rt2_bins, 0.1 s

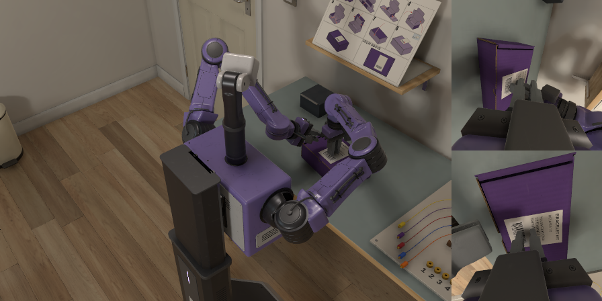R 516 38 873, 0 0 -100, 99 -11 0, 16. L 476 94 931, 82 -8 -56, 56 -7 83, 13. Base. Camera -569 -930 2125, 40 64 -65, 82 -57 -6

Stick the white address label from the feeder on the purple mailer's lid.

0 128 128 126 128 128 128 213 128 128 128 128 128 128 219 128 128 128
